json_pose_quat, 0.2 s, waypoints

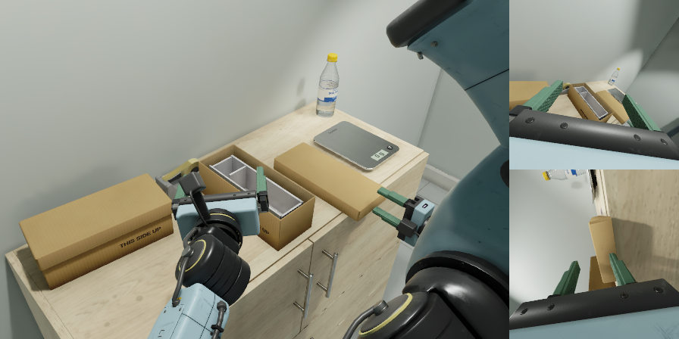R 351 -318 42, 100 2 0, 0 0 -100, 55. L 410 145 328, 72 -69 -11, -67 -73 15, 110. Camera -23 504 782, 56 -56 -61, -69 -72 2
{"right": {"position": [0.351, -0.318, 0.042], "rotation": [0.503, -0.504, 0.498, -0.494], "gripper": 0.055}, "left": {"position": [0.410, 0.145, 0.328], "rotation": [0.294, 0.710, -0.225, 0.599], "gripper": 0.110}}

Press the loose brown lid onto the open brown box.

{"right": {"position": [0.361, -0.318, 0.044], "rotation": [0.501, -0.502, 0.501, -0.496]}}
